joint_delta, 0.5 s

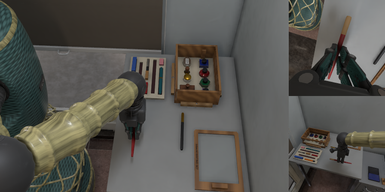R joints 143 42 39 132 -66 -61 -21, 536 -180 75, 0 -1 -100, 100 -4 0, 11. Torso joints 481. Camera 591 -821 1074, -2 62 -78, 100 1 -1

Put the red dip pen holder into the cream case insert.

R435355583428551539569489
